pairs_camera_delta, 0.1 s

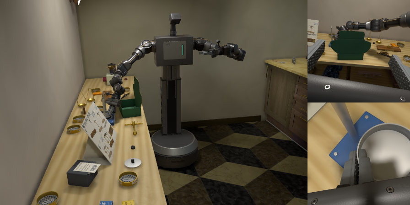R -341 87 2011, -33 91 -25, -84 -17 52, 4. L 402 -406 2178, -99 14 -9, -12 -22 97, 110. Base. Camera 1637, -3 -94 -35

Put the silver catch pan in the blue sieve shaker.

R: position x=+5 y=+3 z=+1 rotation rx=-0.4 ry=+0.2 rz=-0.5 grip=-4 | L: position x=+0 y=+0 z=+0 | base forward=+0 left=+0 turn_left=+0.0
